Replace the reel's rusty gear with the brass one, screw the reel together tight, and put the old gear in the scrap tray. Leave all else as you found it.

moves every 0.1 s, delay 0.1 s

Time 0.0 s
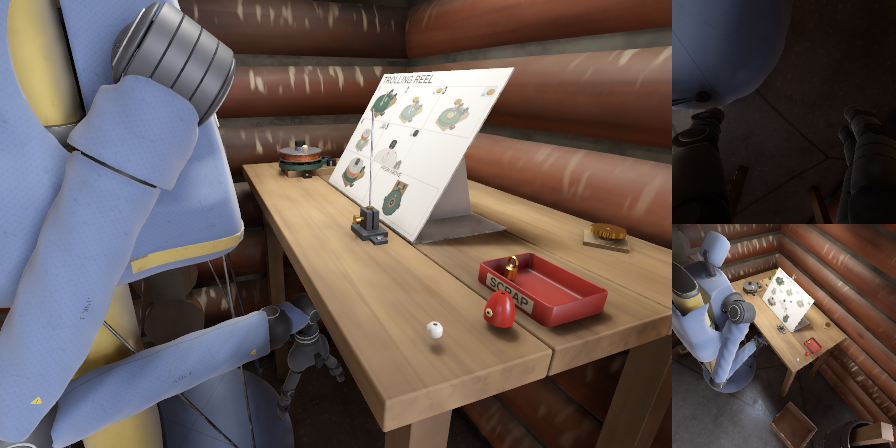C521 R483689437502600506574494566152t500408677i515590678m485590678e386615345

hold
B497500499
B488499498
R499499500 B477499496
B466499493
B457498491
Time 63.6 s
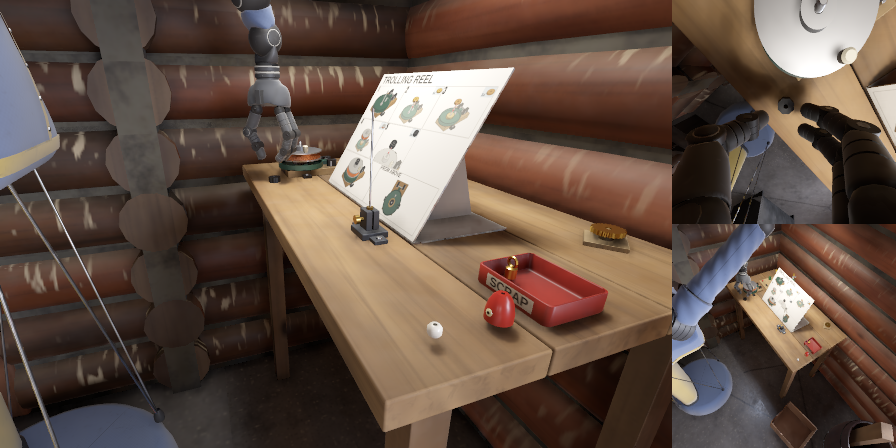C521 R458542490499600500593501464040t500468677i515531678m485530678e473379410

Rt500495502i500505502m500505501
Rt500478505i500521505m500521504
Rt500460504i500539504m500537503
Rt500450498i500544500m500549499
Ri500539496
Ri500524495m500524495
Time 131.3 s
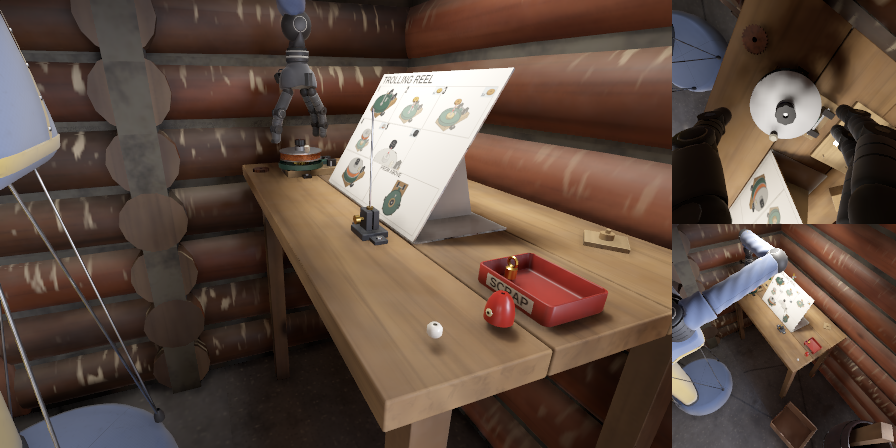C521 R474532514500600500567500574151t500411678i515584680m485584679e493424410

hold
R499499501500496500500t500505500i500496500m500496500
R499499501500478500500t500513500i500488500m500488500
R499499500500460500500t500512500i500488500m500488500e495488504
R499499500500453499500t500510499i500490499m500490499
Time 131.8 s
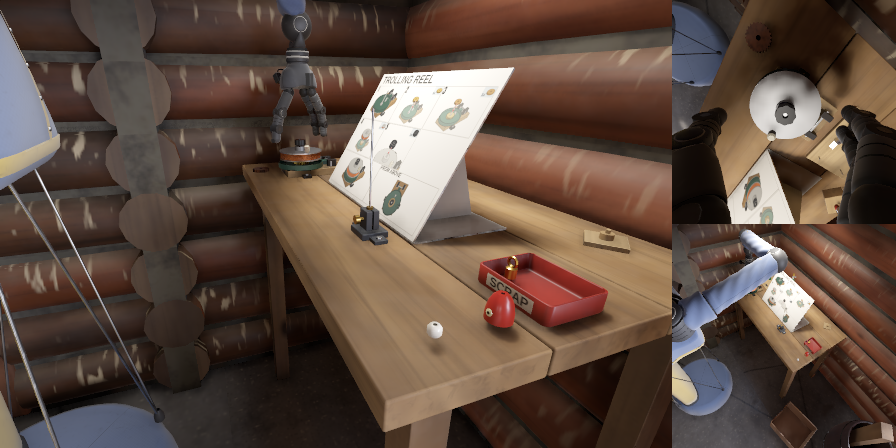C521 R474532514499600500549500587140t500418677i515580679m485580679e493421410

R499498500500452499500t500507500i500489500m500489500
R498499501500452500500t500506500i500489500m500488500e494485503
R499499501500451500500t500506500i500488500m500488500
R499499501500450500500t500507500i500489500m500488500
R499498501500449500500t500508500i500488500m500488500e492483504
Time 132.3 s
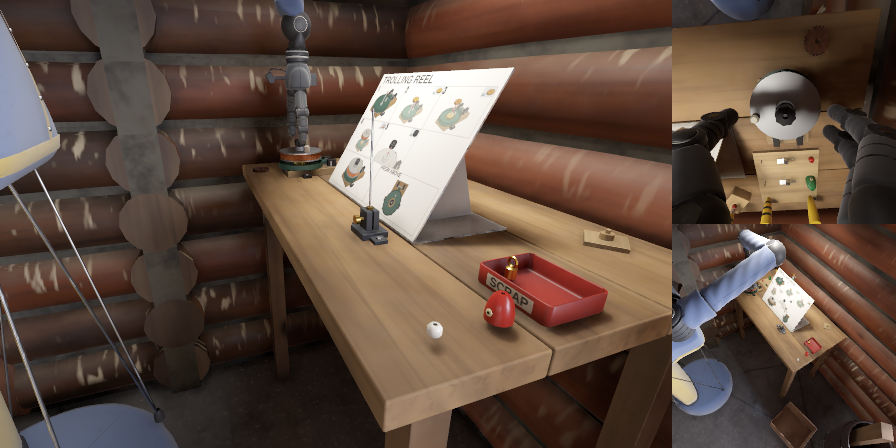C521 R474532514500600500470500595115t500428677i515565678m485565678e490414412

R499499501500449500500t500508500i500488500m500488500
R500499501500450500500t500509500i500488500m500488500e490481505
R499499500500450500500t500509500i500488500m500488500
R499498501500450500500t500509500i500488500m500488500
R498499501500450500500t500509500i500488500m500488500e488482506
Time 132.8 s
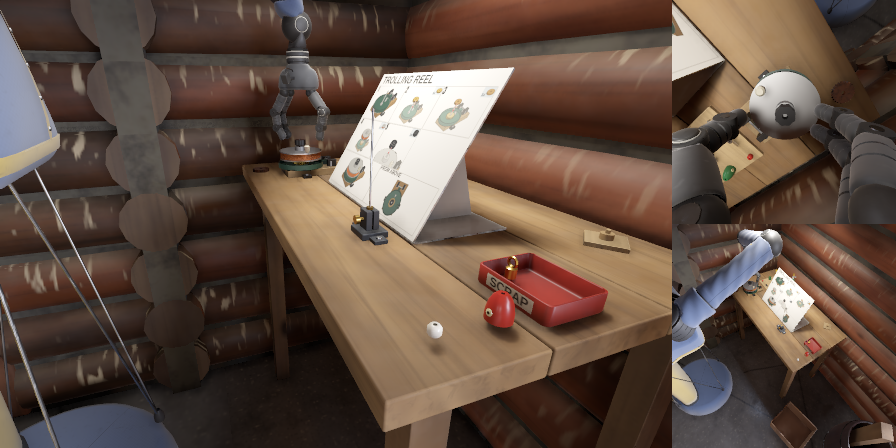C521 R475532514500600500405500530084t500441677i515547678m485547678e484403414

R499499501501449500500t500509500i500488500m500488500
R498498501500448500500t500511500i500489500m500495500e485480507
R498499501500447500500t500512500i500494500m500495500
R498498501500447500500t500512500i500496500m500496500e484482509
R499499500500448500500t500512500
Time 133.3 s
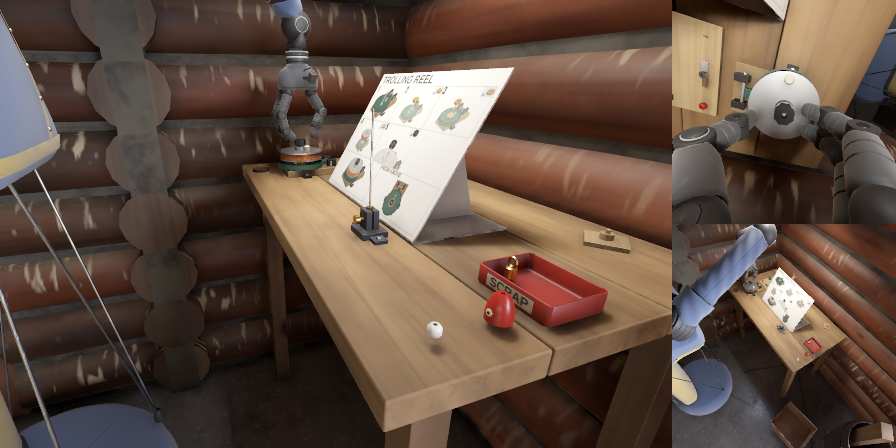C521 R474532515500600500421500438054t500456677i515531678m485533678e477392418

R499499501501448500500t500503499i500496499m500496499e482482509
R499499501501447501500t500502500i500499500m500499500
R498498500500447500500t500505499i500497499m500496499
R498498500500447500500t500501500i500502500m500501500e479483512
R497499500500446500500t500503499i500498499m500498499
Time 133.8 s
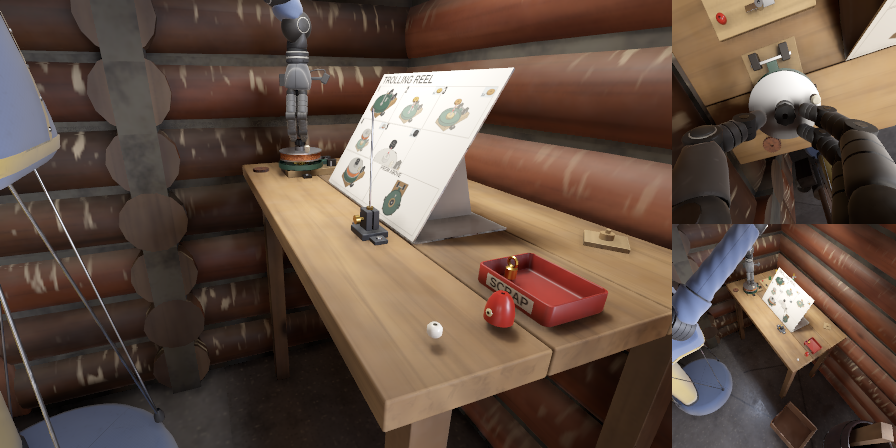C521 R474532515500600500509500400040t500466676i515528678m485529678e466382423

R498499500501445500500t500501500i500502500m500502500
R498499499501444501500e477487513
R500498499500446501500i500502501m500502501
R499498499500452500500
R499499500500457500500
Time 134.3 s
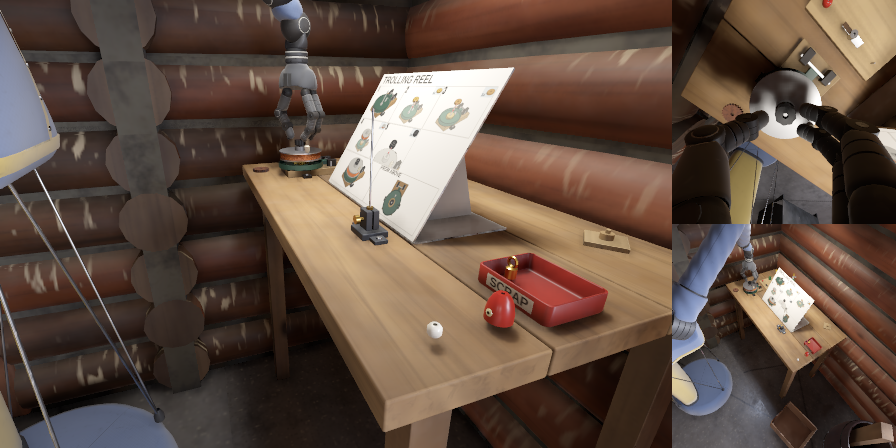C521 R474532515500600500590500456038t500469676i515529678m485529678e452372430

R499499500501470500500e495500504
hold
R500499499500498500500
hold
hold
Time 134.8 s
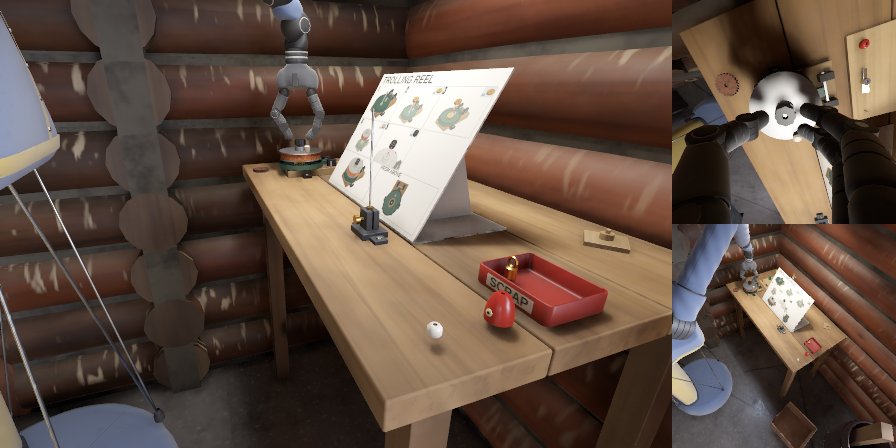C521 R474532515500600500600500498039t500469676i515530678m485530678e448370432

R498504500e510509500
R498511500e518516499
R499511499e516516499
hold
R499499500500500500500
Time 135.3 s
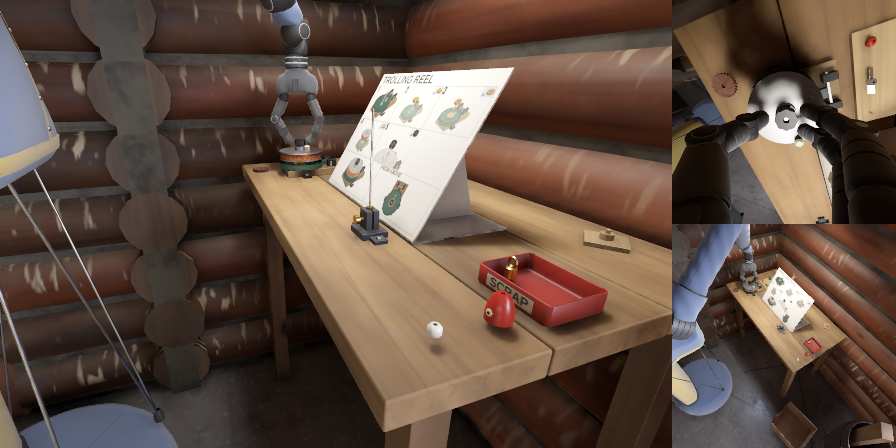C521 R474536515500600500600500498039t500469676i515530678m485530678e453374431

hold
Ri500498500m500498500
Rt500509501i500490500m500490500
Rt500511501i500488500m500488500
Rt500511500i500493500m500490500
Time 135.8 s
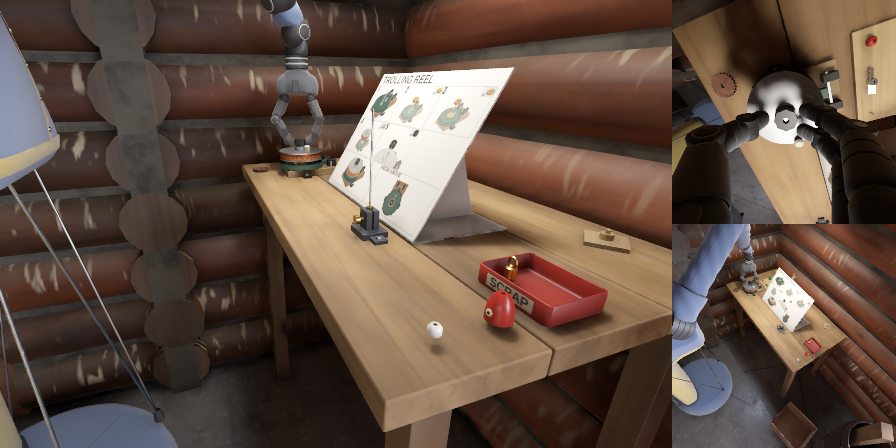C521 R474536515500600500600500498034t500470676i515527678m485527678e453374431

Rt500505498i500495499m500495499
Rt500513494i500488496m500490496
Rt500521490i500482493m500484493
R498499501500515500500t500522490i500482492m500484493e524515490
R499498501500536500500t500523489i500482492m500483493e546530478
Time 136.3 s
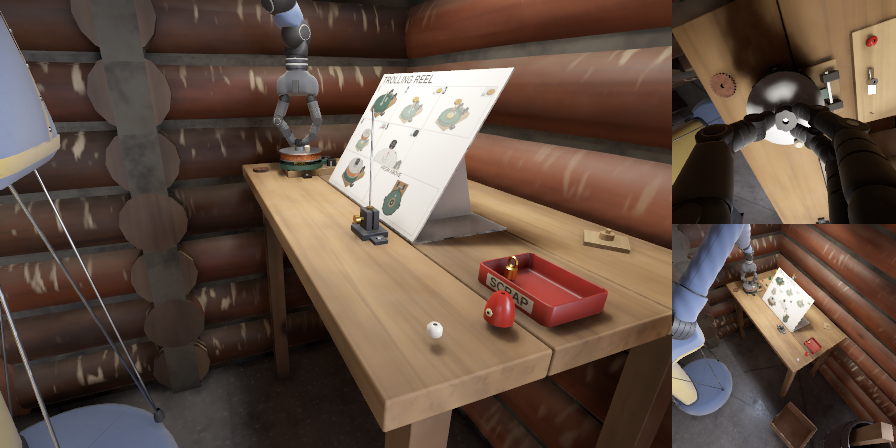C521 R474536515500600500600500496018t500479676i515519678m485519678e453374431

R500498500500549500500t500523489i500481492m500481492
R499498500500554500500t500526487i500479491m500479491
R499497500500555500500m500480492
R499498500499554500500
R499498500499553500500
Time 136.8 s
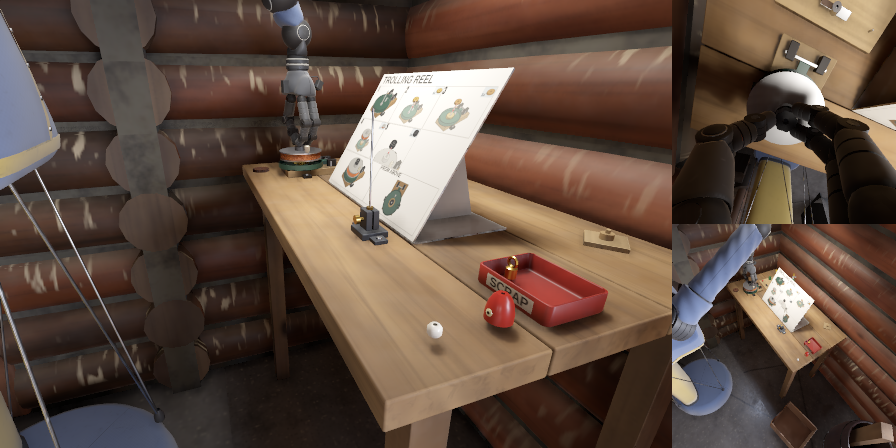C521 R474537515499600501556501417017t500479676i515519677m485519677e471387421

R499497500500552499500
R499497499500552500500
R499497499500551500500e515522494
R499497499499551500500
R498497499499552500500
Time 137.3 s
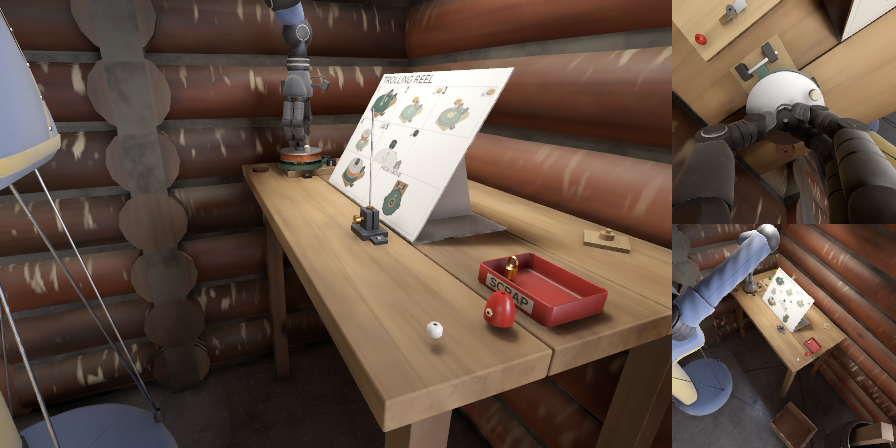C521 R475537515500600501464501407017t500479676i515519677m485519677e481399416

R498498499500550500500
R498497499500546500500e510519496
R498497499499544500500e505512499
R498498499499546500500e504511500
R497497499500549500500
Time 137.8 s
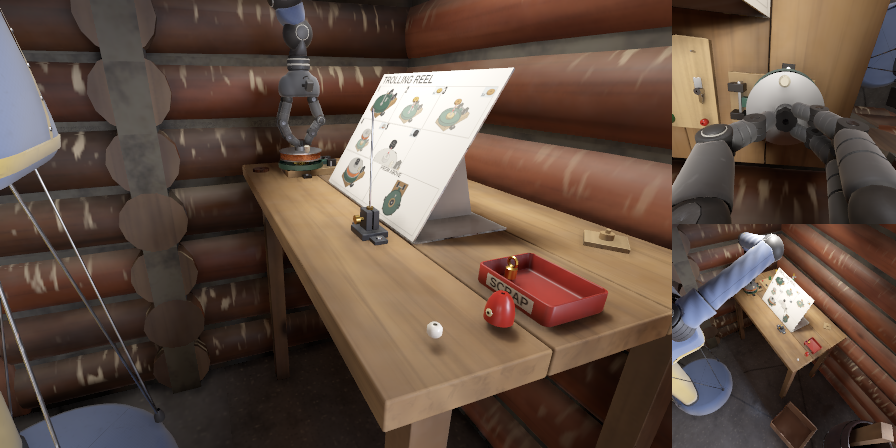C521 R475537515500600500404500470017t500479676i515519677m485519677e487409414

R497497499500550500500e508519498
R498498499499550500500
R498497500499549500500
R497497500500549500500e506519499
R497497500500549500500
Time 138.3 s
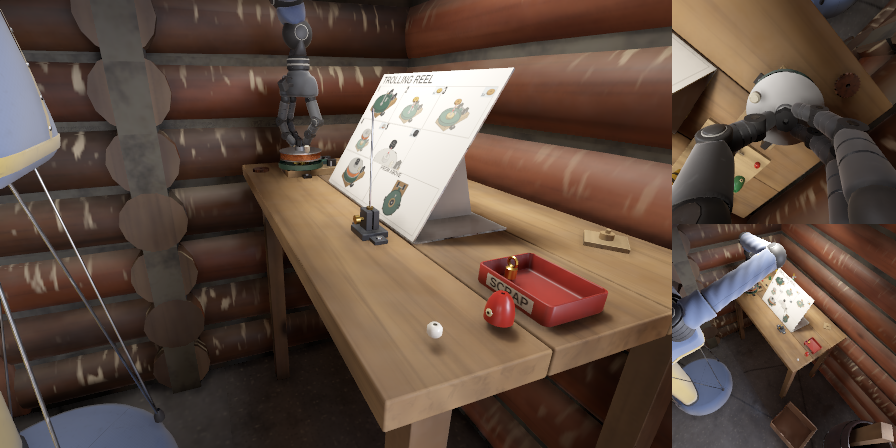C521 R475537514500600500419500559017t500479676i515519677m485519677e491418412

R497497500500549500500
R498497500499549500500e503516501
R498497500499549500500
R498497501500549500500
R498497501500547500500e503515500
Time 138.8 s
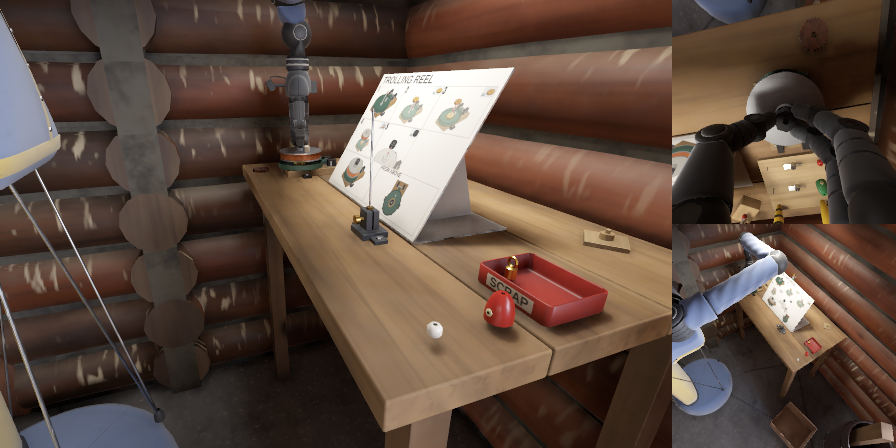C521 R474537514500600500498500600017t500479676i515519677m485519677e494427411

R498498501500544500500
R499497501499535500500e499500502
R499497500499518500500
hold
hold
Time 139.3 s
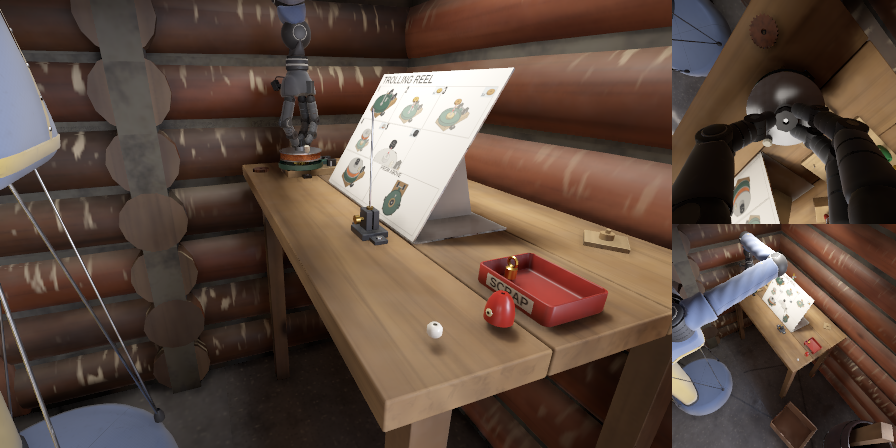C521 R474537514500600500554500584017t500479675i515519677m485519677e494430411

R499497500500500500500
hold
Rt500514495i500488496m500488496
Rt500501500i500499500m500499500
Rt500499500i500501500m500501500
R499498500t500498500i500502500m500502500
Rt500497499i500503499m500503499
Rt500494499i500507499m500507499
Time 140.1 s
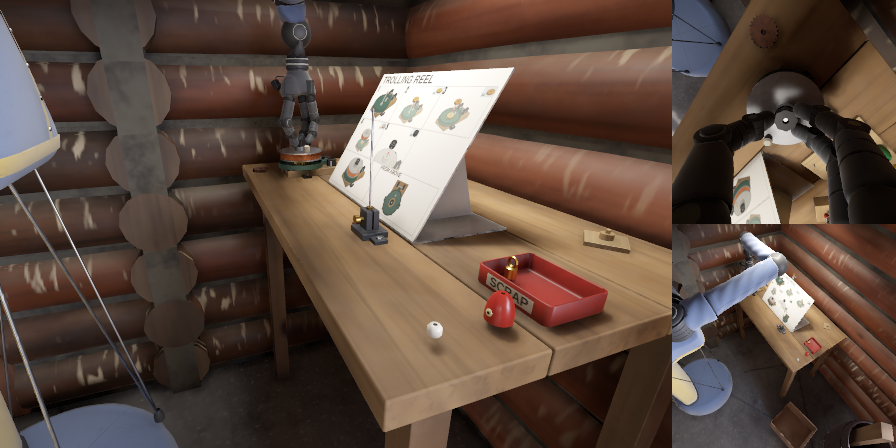C521 R474537514500600500554500584024t500476676i515522678m485521678e494430411

Rt500494500i500507500m500507500
Rt500496501
R499499501500491500500e497488501
R499499501500474500500e493474503
R499498500500460500500
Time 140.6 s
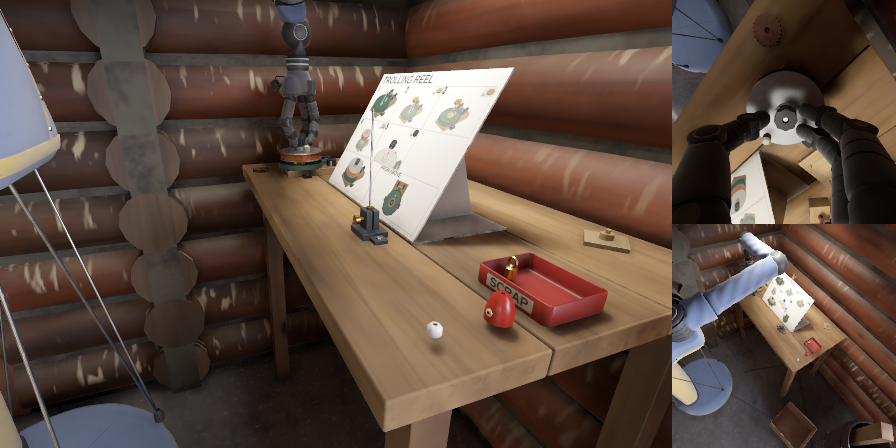C521 R474537514500600500545500589036t500470677i515529678m485528678e494428411

R498499500500454500500e494482503
R499500500501452500500
R500499501501451500500
R500499501500451500500e492482504
R499498501500451500500
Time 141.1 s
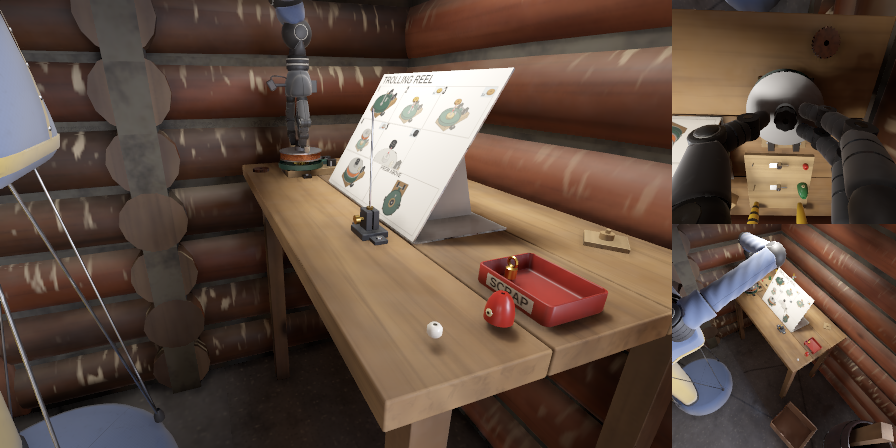C521 R475537514500600500460500592036t500470677i515529678m485528678e491417412

R498498501500450500500
R499499500500451500500
R500499501501454500500e495491503
R499499501500455500500
R498498501500453500500
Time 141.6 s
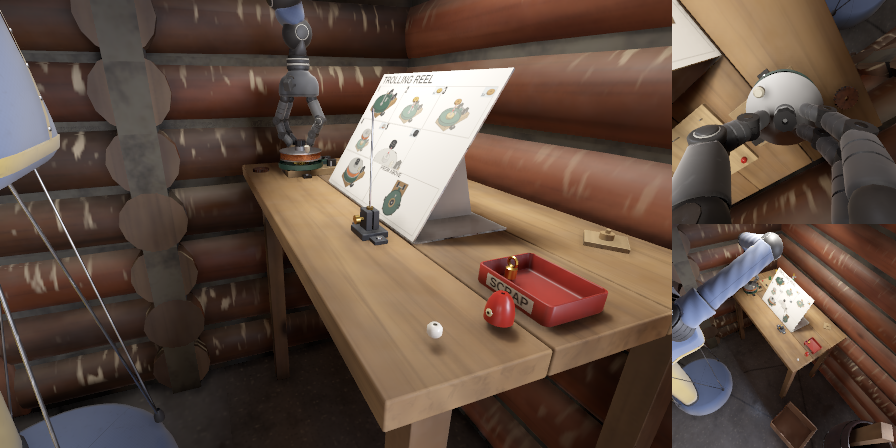C521 R475537514500600500401500517036t500470677i515529678m485528678e485406415

R498498501501451500500
R498499501501450500500e488482506
R499499500500449500500
R498498500500449500500
R499499501501449500500e485482509
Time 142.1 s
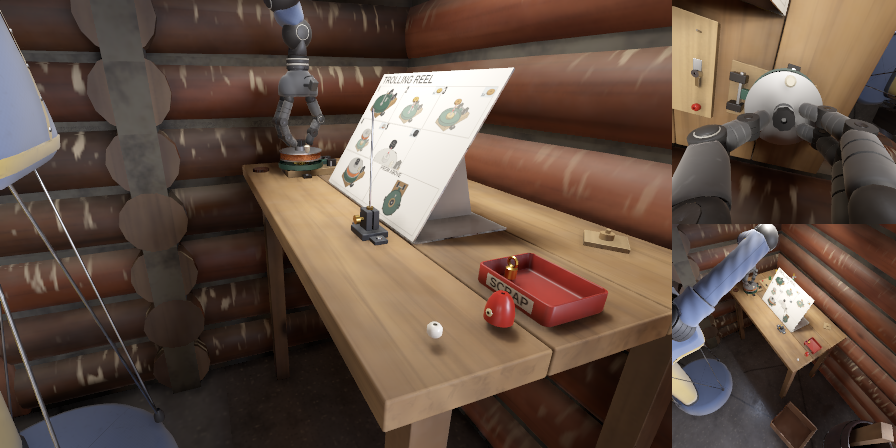C521 R474537515500600500428500430036t500470677i515529678m485528678e478396418

R499499501501448500500
R498499501500447500500
R498498500500447500500
R498498500501446500500e479482512
R498498500501446500500
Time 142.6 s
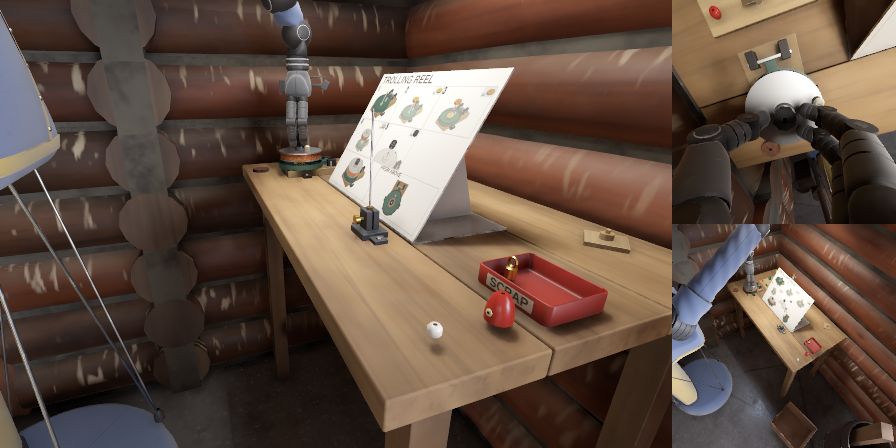C521 R474537515500600500510500400036t500470677i515529678m485528678e470387422

R498499500500446500500
R498499500500446500500
R498499500501447501500e477486514
R499498499501447501500
R499498499500447500500
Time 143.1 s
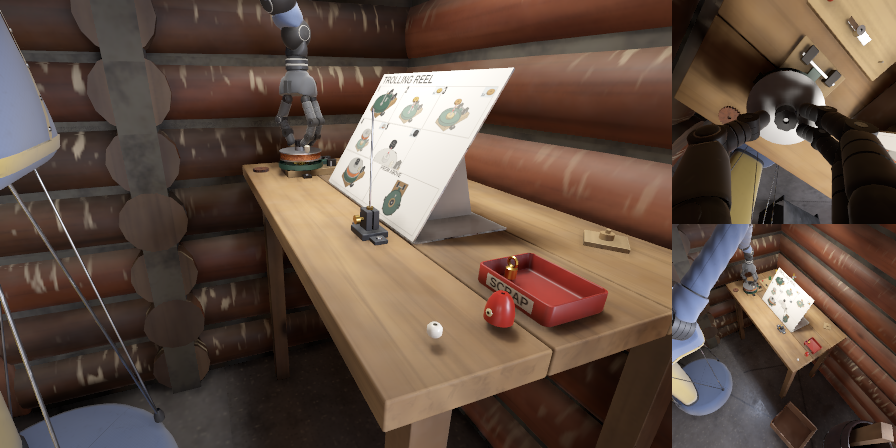C521 R474537515499600500590500456036t500470677i515529678m485528678e457377429

R499499500500462500500
R499499500500484500500
hold
hold
Rt500502500i500499500m500499500
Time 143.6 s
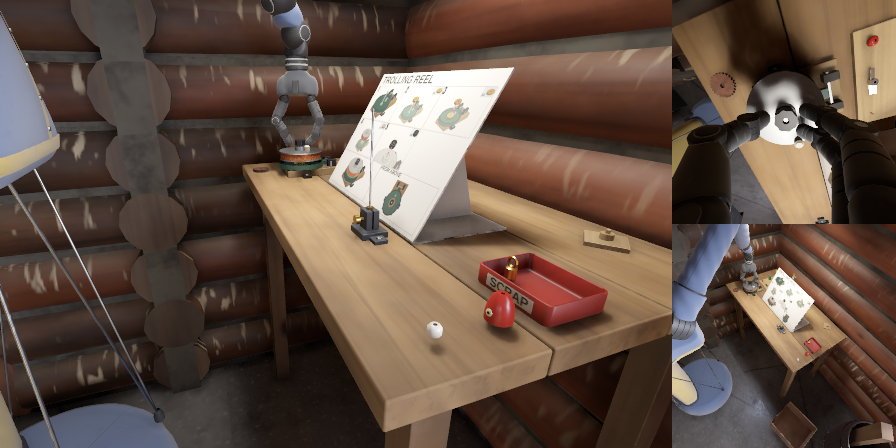C521 R474537515500600499600500498036t500470677i515529678m485528678e449373434

Rt500510500i500490500m500491500
Rt500511500i500488500m500489500
Rt500504498i500497499m500497499
Rt500513495i500491497m500491497
Rt500523489i500483492m500484493
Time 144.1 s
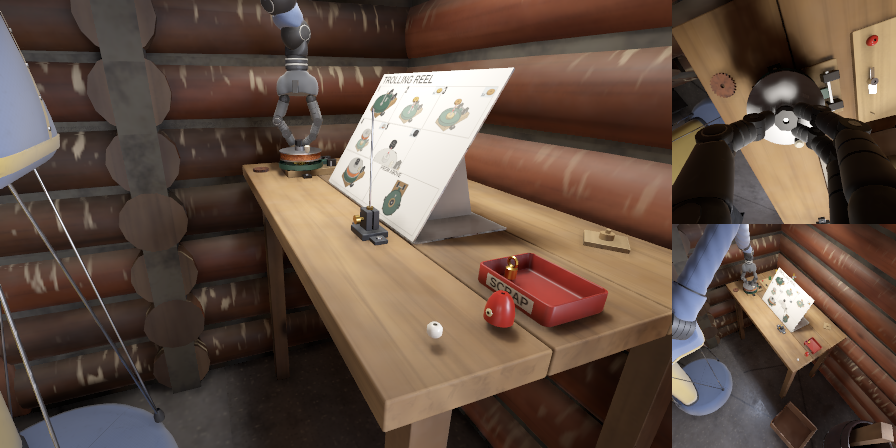C521 R474536515500600500600500498022t500477676i515522678m485521678e449373433

Rt500528487i500478491m500480492
R499498500500515500500t500523490i500482493m500483494e525513488
R499498501500536500500t500519492i500485495m500486495e555532471
R501498500500549500500t500521491i500482494m500483494e558540470
R501497500500553500500t500524489i500480493m500480493
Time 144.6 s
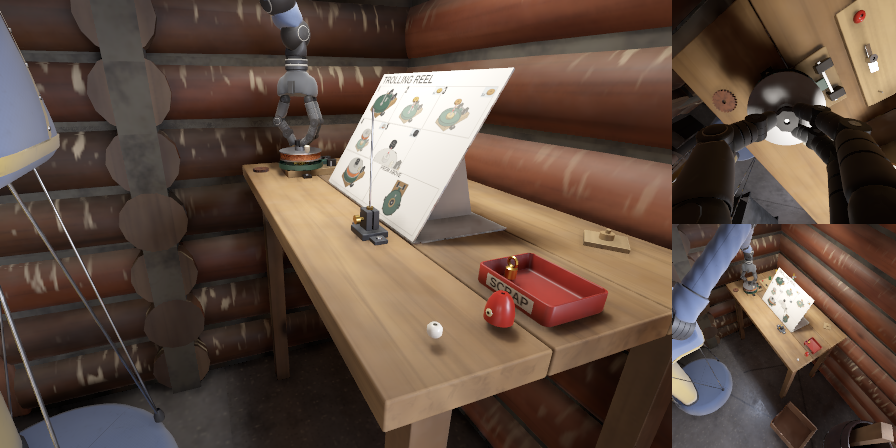C521 R474537515499600500589501455018t500480676i515520677m485520677e466383425

R499498500500554499500t500526487i500480492m500480492
R499498500499555499500t500527487
R499498500499554500500
R499498499500552500500
R499498499500552500500e516521493
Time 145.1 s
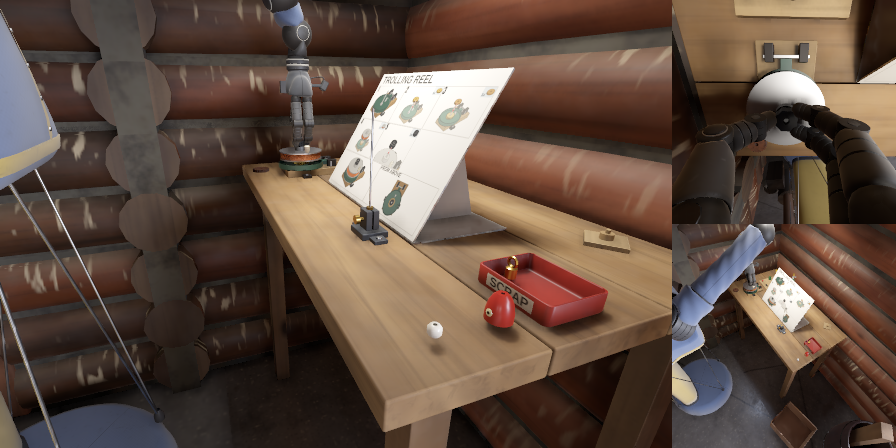C521 R474537515499600500520500402017t500480676i515519677m485519677e476393419

R499498498499552500500
R498498498499551500500
R498498498499551500500
R498498498499551500500
R497498498500548500500e509519497
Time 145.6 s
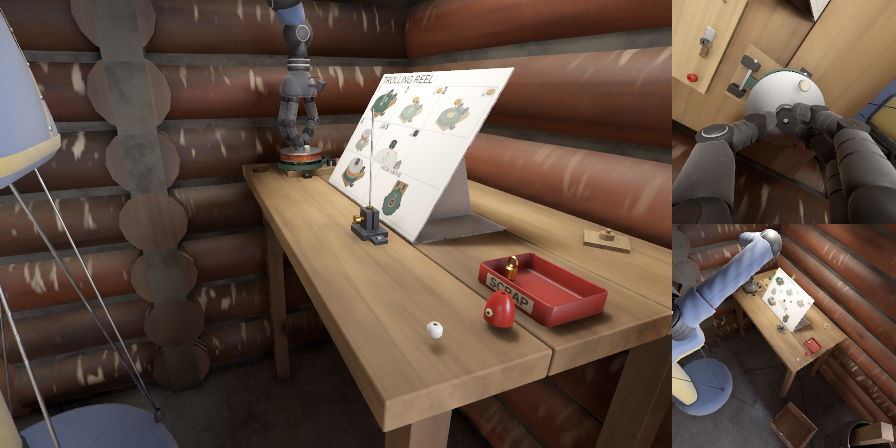C521 R475537515500600500431500428017t500479676i515519677m485519677e484404415

R497498499500545500500e504510499
R497498499499546500500
R497498499499548500500e507518499
R497498499499550500500
R497498499500550500500
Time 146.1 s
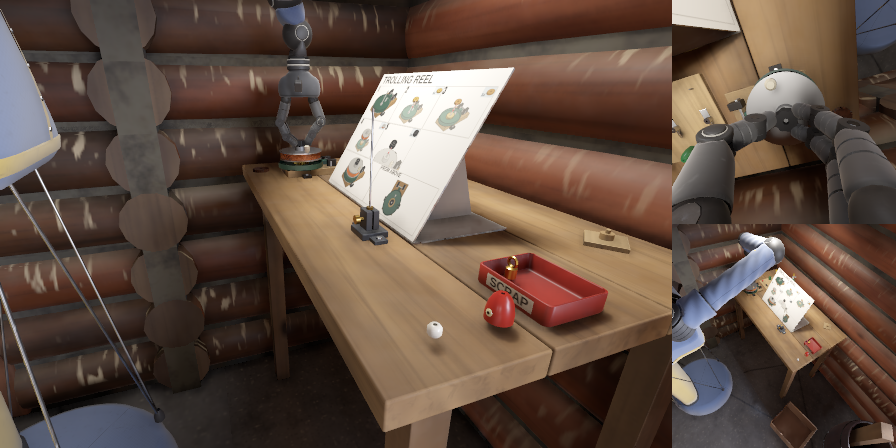C521 R475537514500600500400500508017t500480676i515519677m485519677e489412413

R497498499500549500500e507519498
R497498500500549500500
R497498500499549500500
R497498500499549501500e504517500
R497498501500549500500
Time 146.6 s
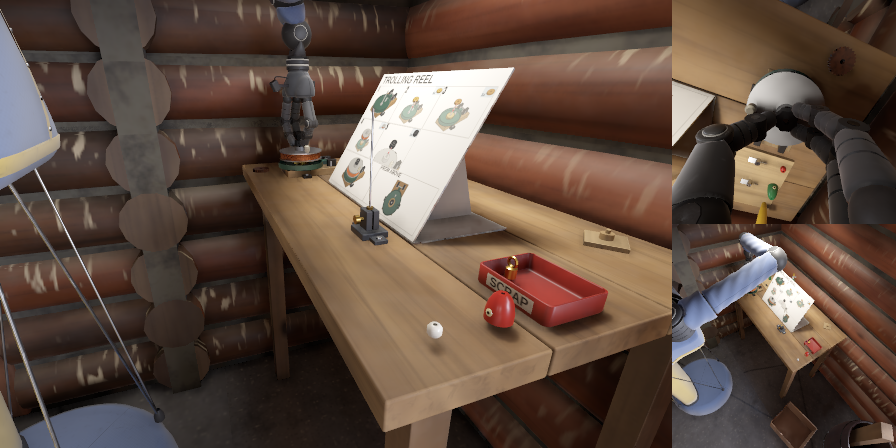C521 R475537514500600500446500584017t500480676i515519677m485519677e493423411

R497498501500549500500
R497498501500549500500
R498498501500547500500e502515502
R498498501500545500500e500504502
R498498501500535500500e498492501
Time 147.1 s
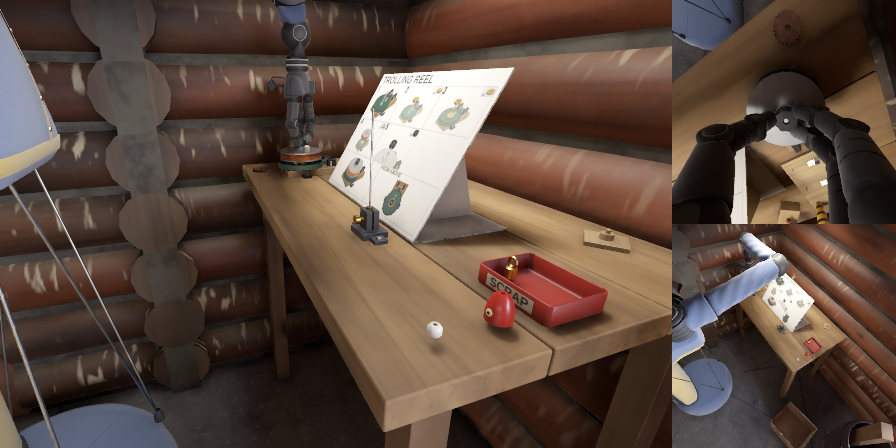C521 R474537514500600500533500594017t500480676i515519677m485519677e495431410

R499498501500518500500
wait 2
Rt500522490i500485494m500484494
Rt500509497i500494498m500494498
Rt500499500i500501500m500501500
R499498500t500498500i500502500m500502500
Rt500498500i500503500m500503500
Rt500497500i500503500m500504500
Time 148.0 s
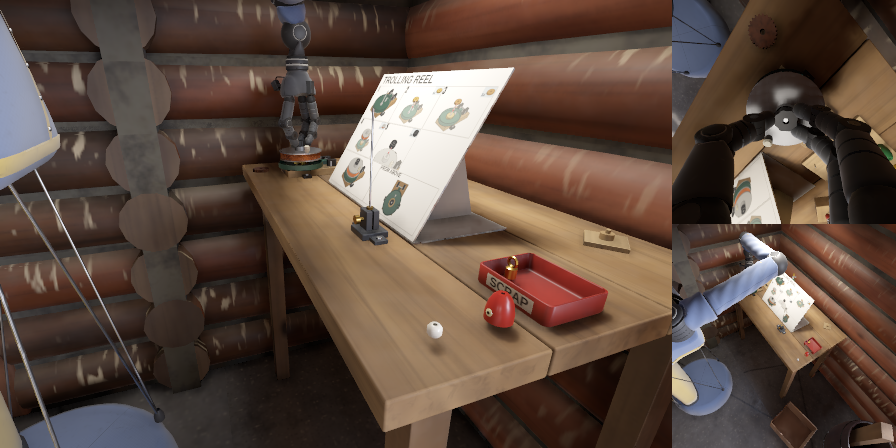C521 R474537514500600500555500584023t500476676i515522678m485522677e494429410

Rt500494500i500506500m500507500
hold
hold
hold
R499499501500498500500t500499500
R499499501500482500500
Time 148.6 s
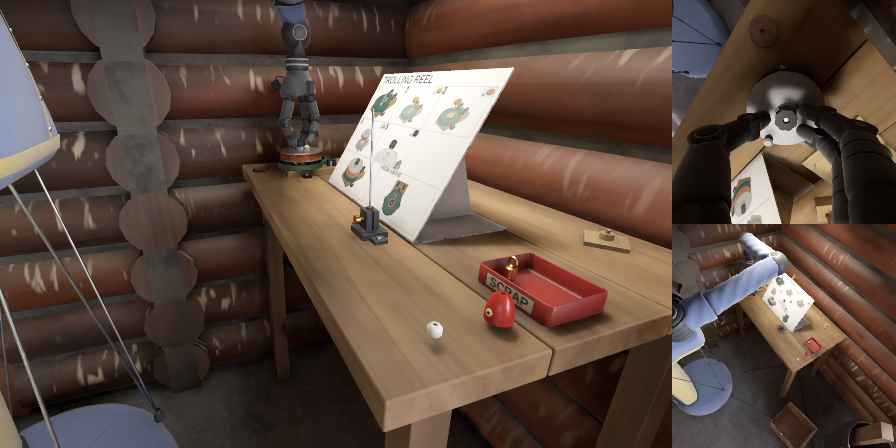C521 R474537514500600500554500584035t500471676i515528678m485528677e494429410

R499499500500463500500e496488503
R499498500500453500500
R499498501500451500500
R499499501500451500500e494485504
R499499501500451499500
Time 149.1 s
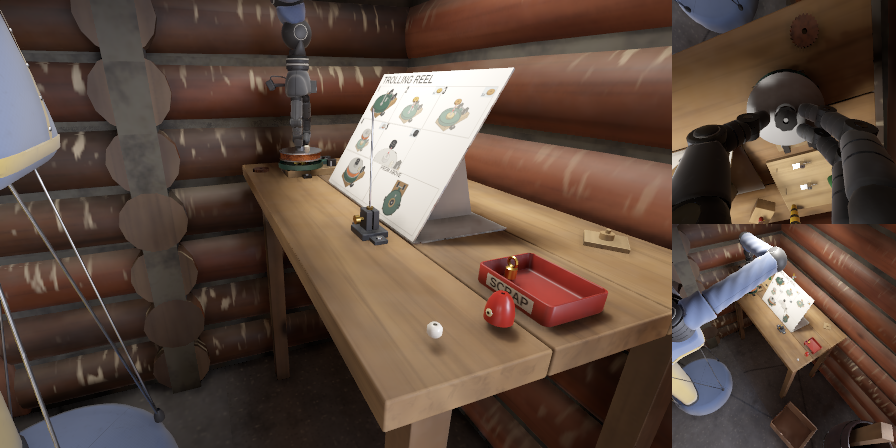C521 R474537514500600500493500600036t500470676i515528678m485529677e492423411

R499498501501451500500
R499498501500451500500e493483503
R499499500500451500500
R498499501500450500500e491481505
R499499501500449500500
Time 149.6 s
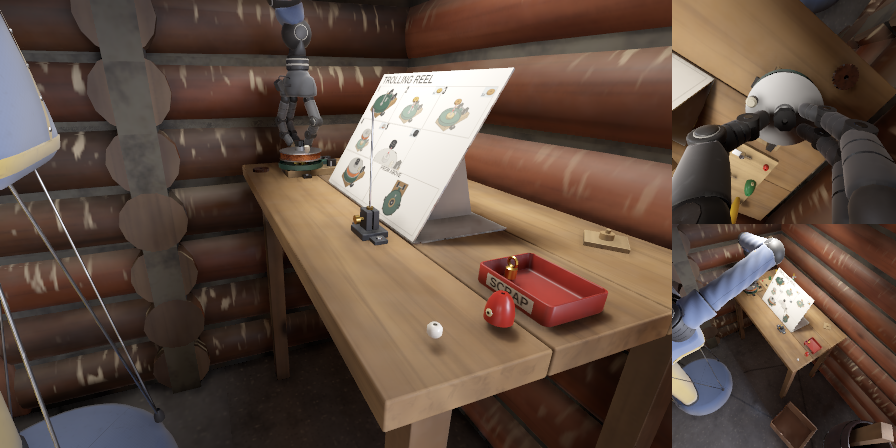C521 R475537514500600500416500555036t500470676i515528678m485529677e488413413

R499498501501449500500
R498499501501449500500e489482506
R499498501500449500500
R498498501500448500500
R498499501501448500500e486482508
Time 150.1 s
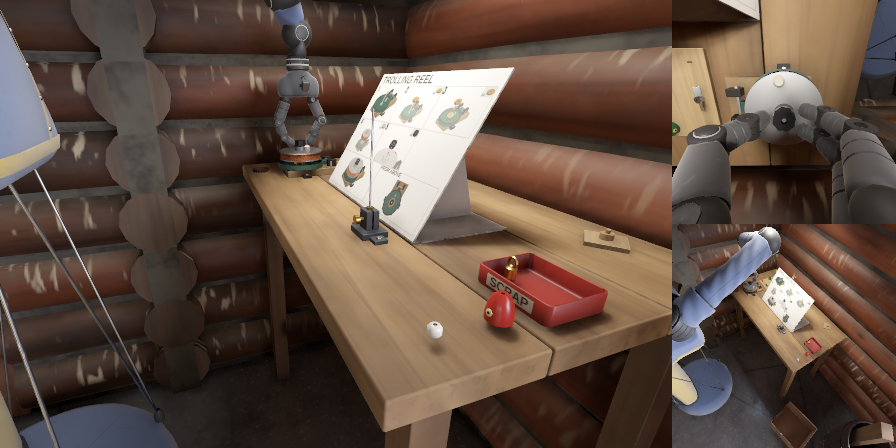C521 R475537514500600500407500463036t500470676i515528678m485529677e482401416

R499499501501449500500
R499498500500449500500
R498498500500447500500e482481511
R498499501500446500500
R498499501501446500500
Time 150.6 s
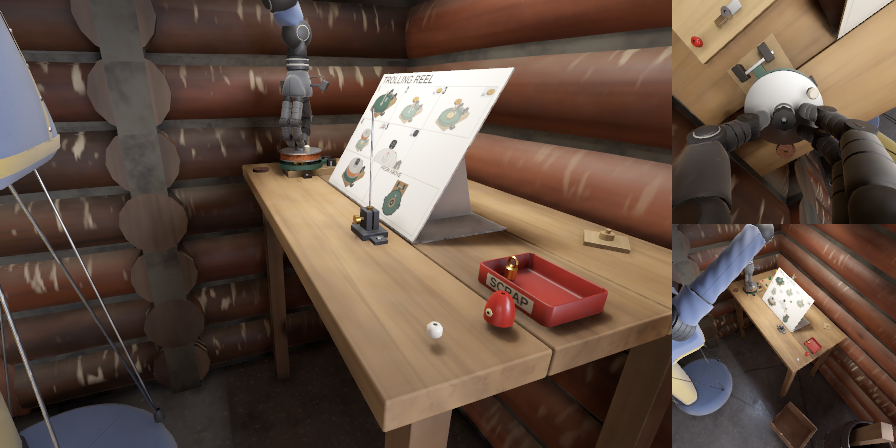C521 R474537515500600500490500401036t500470676i515528678m485529677e471388422

R498499500501446500500e480483511
R499498499500446500500
R498499499500447500500
R498499500500447501500
R500498500500446500500e476487515
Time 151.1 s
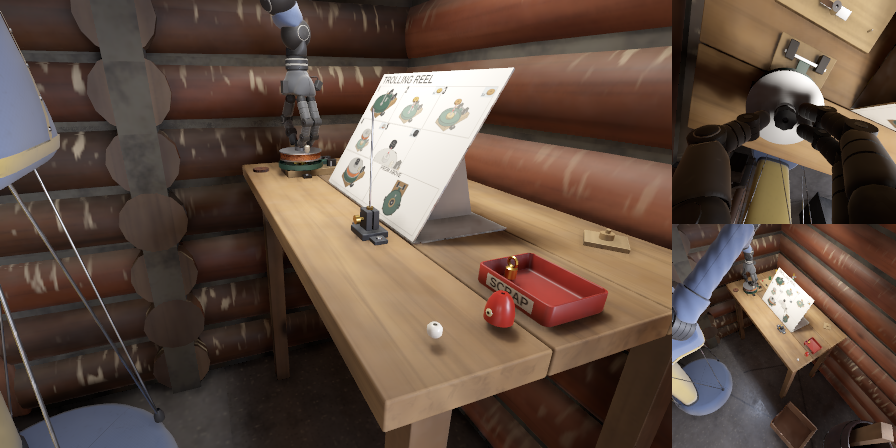C521 R474537515500600500572500431036t500470676i515528678m485529677e461380427

R499499499501447500500
R499498499501463500500
R499499499500484500500
hold
hold
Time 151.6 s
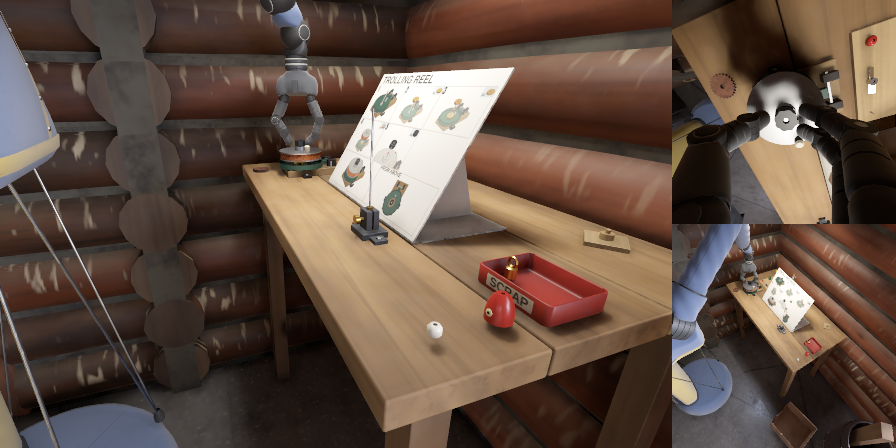C521 R474536515500600500600500498036t500470676i515528678m485529677e451374432

Rt500501500i500499500
R499498500t500510500i500491500m500491500
Rt500511500i500489500m500489500
Rt500506500m500490500
Rt500504498i500497499m500499499
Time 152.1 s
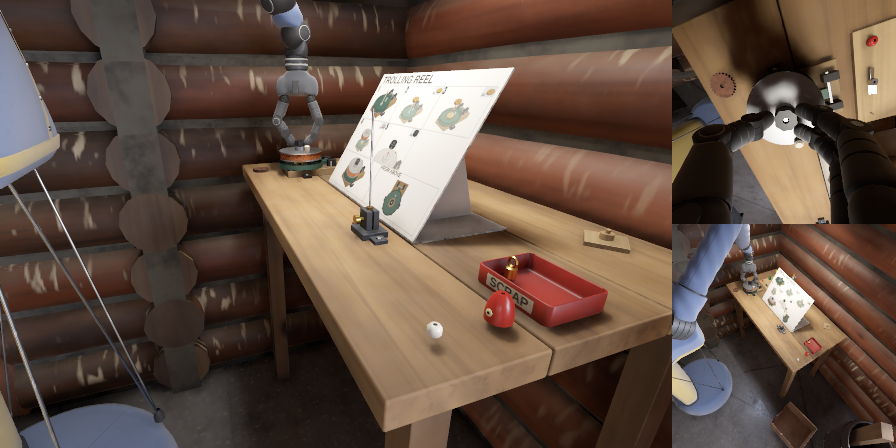C521 R474536515500600500600500498023t500477677i515522678m485522678e451374432

Rt500515493i500490495m500492496
Rt500520491i500486494m500488495
R499499501500515500500e522514490
R499499501500536500500t500519493i500485495m500488496e552534474
R500498500500549500500t500519492i500484494m500486495e557541471
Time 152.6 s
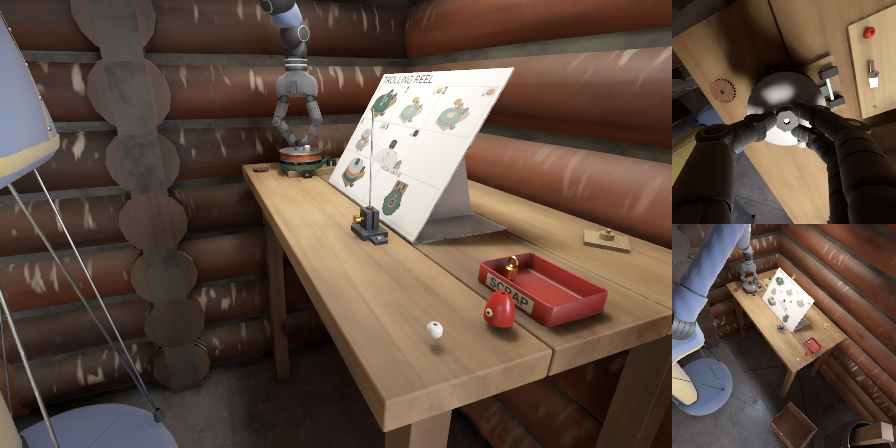C521 R474537515500600500598500482018t500480675i515520677m485520677e454376431

R501498500500554500500t500522491i500481493m500483494
R499498500500555500500t500525488i500480492m500482493
R499498500500555500500t500527487i500480492m500481493
R499499499499554500500
R499498499499552500500e515522495
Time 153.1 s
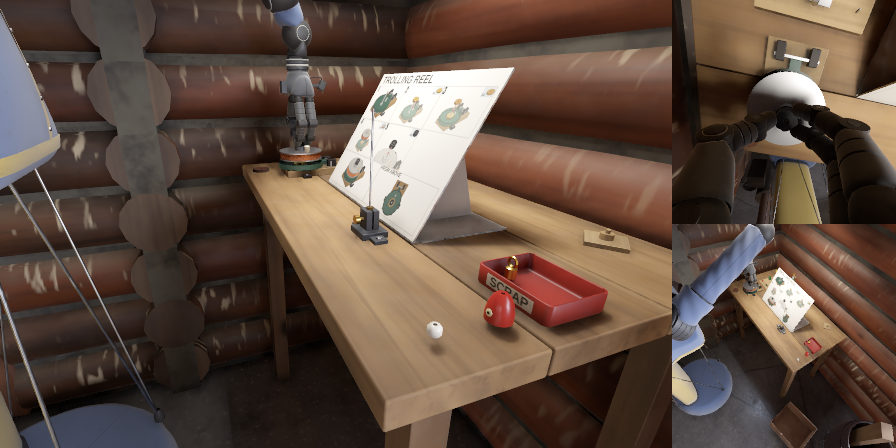C521 R474537515499600501538501408017t500480676i515519677m485519677e475392419

R499498499499552500500
R498498499500552500500
R498499498500552500500
R498499498499552500500e512522496
R498498498499550500500
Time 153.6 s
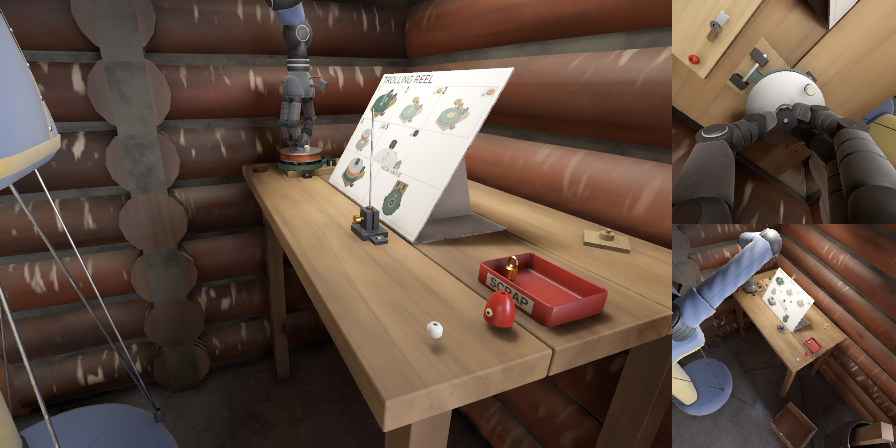C521 R475537515500600501437500422017t500479676i515519677m485519677e485406414

R497499499499547500500e507516499
R497499499499545500500e504511500
R497499499499546500500
R497499499500548500500
R497499499500549500500e508520497
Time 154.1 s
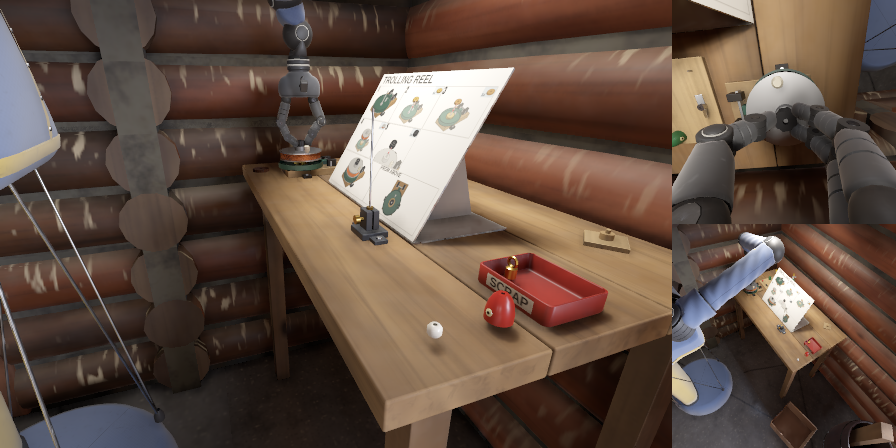C521 R475537514500600500401500489017t500479676i515519677m485519677e488411413

R497499499500549500500
R497499500499549500500
R497499500499549500500e505520501
R497499500500549500500
R497499500500549500500e505518499
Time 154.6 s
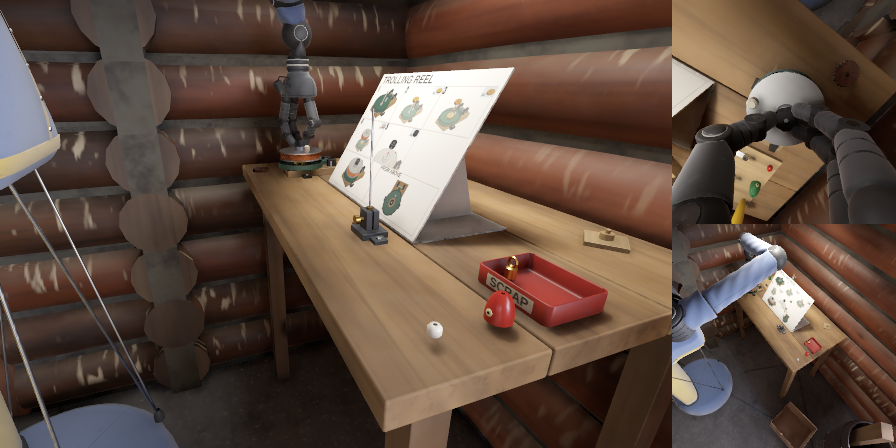C521 R475537514501600500431500573017t500480676i515519677m485519677e492421411

R497499500500550500500
R497499501499550500500
R498499501500549500500e503516500
R498499501500547500500e502511500
R498499501500545500500e499498501
